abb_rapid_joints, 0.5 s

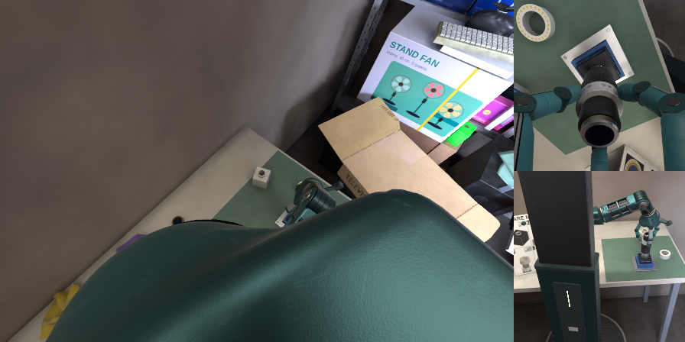R joints 77 -3 113 18 -75 153, 187 -318 157, 0 1 -100, -66 75 1, 45, tips 0 -31 152, 27 16 152, -27 15 153. Torso joints 839. Base. Camera 81 -40 915, 37 -28 -89, -61 -79 0
MoveAbsJ [77.2,-3.2,113.4,18.4,-75.2,152.8], vmax, fine, tool0;
g_MoveTo 45.4;
Set_thumb [0.0,-31.1,151.8];
Set_index [27.0,15.6,152.2];
Set_middle [-26.6,15.4,152.6];
Set_torso [839.4];
Set_base [0.0,0.0,0.0];

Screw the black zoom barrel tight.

MoveAbsJ [80.4,-1.5,111.5,29.1,-82.1,134.8], vmax, fine, tool0;
g_MoveTo 53.1;
Set_thumb [0.0,-34.4,151.8];
Set_index [30.9,17.7,152.3];
Set_middle [-29.7,17.0,152.8];
